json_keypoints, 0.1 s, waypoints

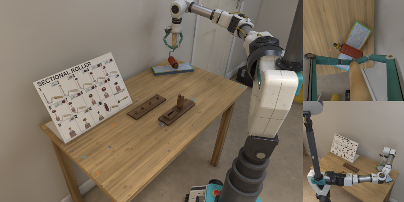R 502 -666 919, 4 -10 -99, 46 -88 11, 2, tips 0 -8 166, 8 5 167, -5 3 167. Base. Camera 240 731 1555, 23 -77 -59, -96 -29 1
{"arm": {"points": [497.0, -654.8, 1038.6, 497.2, -656.5, 918.1, 507.6, -676.2, 920.4], "thumb": [0.0, -7.6, 165.8], "index": [8.0, 4.6, 167.2], "middle": [-5.1, 3.1, 166.6]}, "base": [0.0, 0.0, 0.000]}

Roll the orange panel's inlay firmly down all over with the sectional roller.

{"arm": {"points": [496.1, -653.1, 1025.5, 493.8, -648.2, 904.0, 511.3, -683.7, 908.8], "thumb": [0.0, 11.3, 151.8], "index": [-16.7, -10.2, 147.9], "middle": [18.8, -7.1, 148.5]}, "base": [0.1, 0.0, 0.000]}
